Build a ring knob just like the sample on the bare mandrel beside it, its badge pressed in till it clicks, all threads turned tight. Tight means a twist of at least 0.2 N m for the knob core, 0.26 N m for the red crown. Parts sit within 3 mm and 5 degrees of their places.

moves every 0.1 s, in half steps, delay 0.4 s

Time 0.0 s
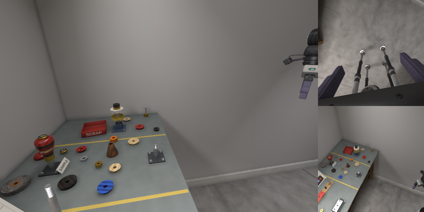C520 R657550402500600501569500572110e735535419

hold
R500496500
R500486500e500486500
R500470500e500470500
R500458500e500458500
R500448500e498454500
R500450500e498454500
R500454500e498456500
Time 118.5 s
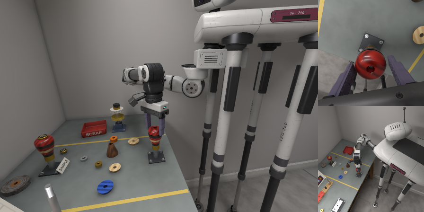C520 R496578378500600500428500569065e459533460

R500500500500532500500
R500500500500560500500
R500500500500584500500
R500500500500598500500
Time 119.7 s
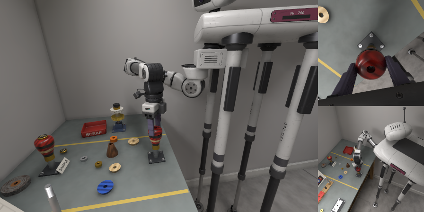C520 R496578378500600499544501590056e463520463

R500500498500606498500e498504498
R501500496500606500500e496504499
R498500498500606498500e494514499
R498500498498606500500e502500500
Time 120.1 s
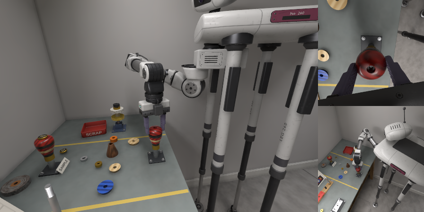C520 R496578378499600500594501533056e465514464

R498500498498604500500e502502500
R498500498498604500500e500502500
R498500498500606500500e496508499
R498500498498606500500e500504500
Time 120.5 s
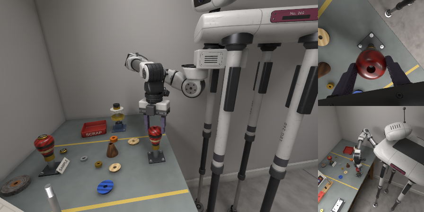C520 R496578378500600500590500457056e465513463

R498500498498606500500e504494503
R498500498500606500500e498504500
R498500498500606500500
R498500500498602500500e514474504
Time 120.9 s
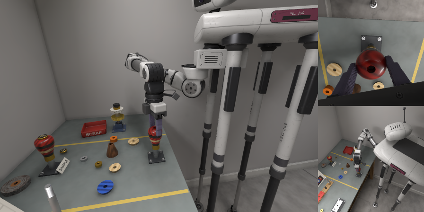C520 R496578378500600500526500403056e465513463

R498500500500592500500e512472504
R498500500500576500500e500502500
R498500500500546500500e494516501
hold
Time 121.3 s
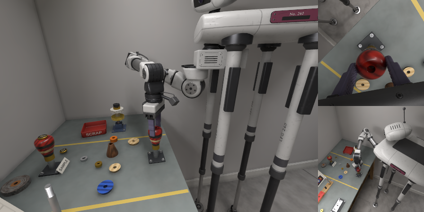C520 R496578378500600500459500409056e466512463

hold
hold
R498500500500500500510
hold
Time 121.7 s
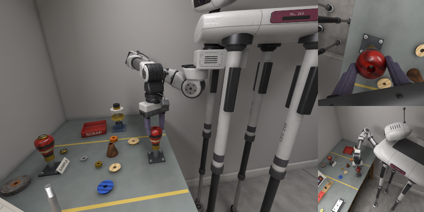C520 R496578378500600499423500436056e466511464

hold
hold
hold
hold
R500500500500482500500
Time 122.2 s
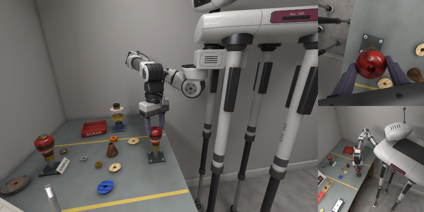C520 R496578378500600499423499436063e466511464

R500500500500454500500
R500500500500428500500
R500500500500408500500
R500500500500398500500e481550495
R500500500500394502500
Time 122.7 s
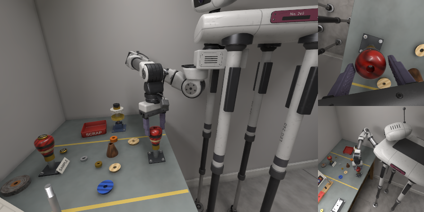C520 R496578378500600499426500433066e466511464

R500502500500394502500
R500500502500394500500
R500500500500394500500
R500500500500394500500e489544490
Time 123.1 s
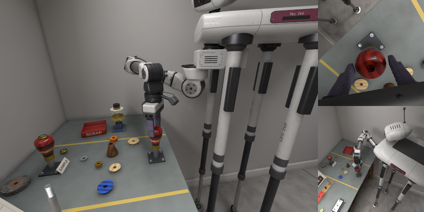C520 R496578378500600500480500402066e463519463

R500500500500394500500
R500500500500396500500e496514499
R500500500500396500500e499496504
R500500500500394500500
